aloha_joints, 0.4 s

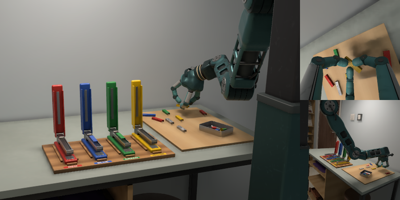R joints 21 30 71 55 -65 113, 651 -81 44, 38 20 -91, -72 -56 -42, 14, tips 0 -14 135, 13 8 137, -14 8 137. Torso joints 631. Base. Camera -759 659 473, 89 -38 -25, -39 -92 3
[0.366, 0.522, 1.243, 0.966, -1.132, 1.971, 0.09, 0.000, -0.014, 0.135, 0.013, 0.008, 0.137, -0.014, 0.008, 0.137, 0.631, 0.000, 0.000, 0.000]

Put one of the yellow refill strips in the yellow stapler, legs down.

[0.246, 0.399, 1.534, 0.758, -1.329, 1.603, 0.08, 0.000, -0.014, 0.135, 0.012, 0.007, 0.135, -0.012, 0.007, 0.135, 0.631, 0.000, 0.000, 0.001]
